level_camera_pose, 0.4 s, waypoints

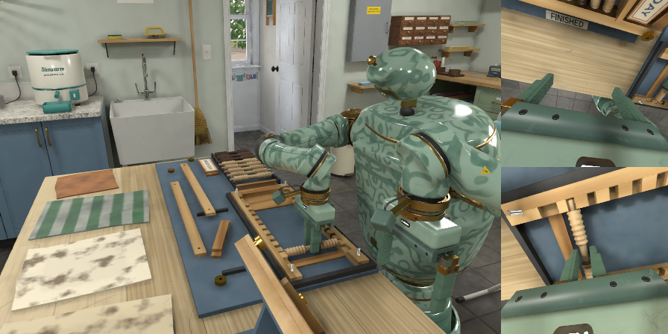R 142 503 762, 0 100 0, -33 0 95, 20. L 245 381 476, 0 100 1, -33 -1 95, 110. Base. Camera 1420, 0 37 93, 100 1 0
R536626441500600500467500595020 L561595369500600501467499595110 B500500500

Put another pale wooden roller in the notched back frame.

R532615452499600500467499595030 L561595369500600500467500595110
